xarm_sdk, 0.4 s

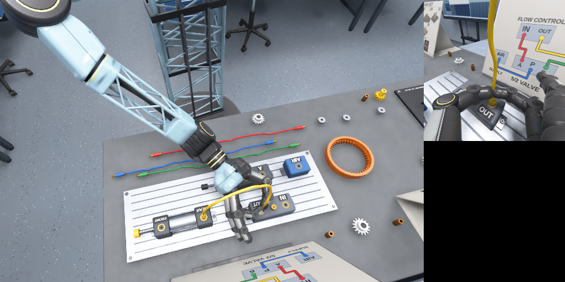R 790 -79 92, 86 38 -33, 41 -91 0, 0, tips 0 -13 157, 30 95 176, 0 5 158, -30 94 176. Base. Camera 906 -273 781, -48 18 -86, 37 93 -2
arm.set_servo_cartesian([790.4, -79.4, 92.1, 179.2, -71.0, 24.9])
arm.set_gripper_position(0)
arm.move_thumb(0.0, -13.1, 156.7)
arm.move_index(30.3, 95.1, 175.9)
arm.move_middle(0.0, 5.1, 158.4)
arm.move_ring(-30.3, 94.5, 176.2)
base.move(0.0, 0.0, 0.0)

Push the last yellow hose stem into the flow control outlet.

arm.set_servo_cartesian([789.5, -79.8, 78.8, 179.3, -70.8, 24.8])
arm.move_thumb(0.0, 4.6, 145.4)
arm.move_index(30.3, 94.7, 176.1)
arm.move_middle(0.0, -22.0, 138.4)
arm.move_ring(-30.3, 94.1, 176.4)
